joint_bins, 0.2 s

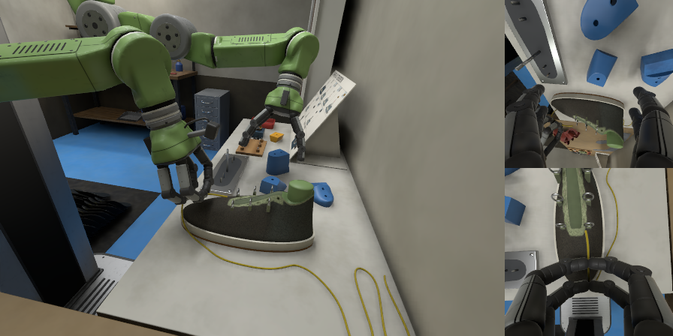R joints -26 -42 92 49 20 -96 145, 479 -49 76, 34 0 -94, 0 -100 0, 0, tips 18 -6 131, 18 6 131, -18 6 131, -18 -7 131. L joints 6 23 51 23 157 132 -49, 596 146 116, -11 -43 -90, 99 -3 -11, 126, tips 18 74 147, 18 -74 147, -18 -74 147, -18 74 147. Torso joints 726. Base. Camera 639 -397 349, -14 87 -47, 98 20 7

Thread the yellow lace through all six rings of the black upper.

128 133 125 124 126 129 133 0 128 128 128 128 128 128 128 128 128 128 128 128 128 128 128 128 128 128 128 255 128 128 128 128 128 128 128 128 128 128 128 128 128 128 128 128
